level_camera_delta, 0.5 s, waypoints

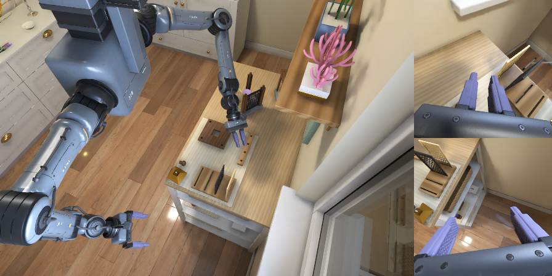R -254 982 215, 62 77 10, 15 1 -99, 94. L 149 1034 625, 26 64 -72, -94 0 -34, 22. Base. Camera 2045, -1 84 54, 100 2 0

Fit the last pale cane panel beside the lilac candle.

R500500500 L464511387500566500500 B500500500
